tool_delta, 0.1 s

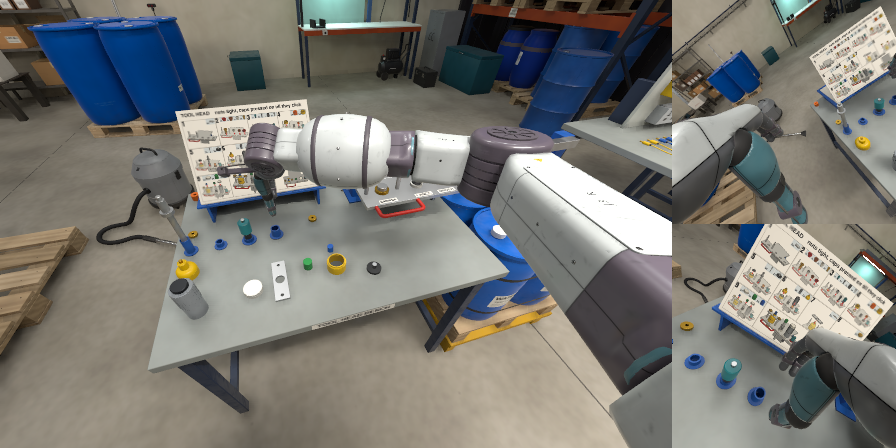R -198 478 595, 1 100 -1, -27 1 96, 62, tips 21 17 153, 34 99 155, 9 100 155. L -649 214 267, 0 100 0, 25 0 -97, 119, tips 21 14 152, 30 -130 154, 6 -130 154. Base. Head -14 44. Camera 648, 0 69 72, 100 0 0

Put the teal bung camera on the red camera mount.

R552513513499500500501t500499500i500500500m500500500 L500500500500500500500t500500500 B500500500
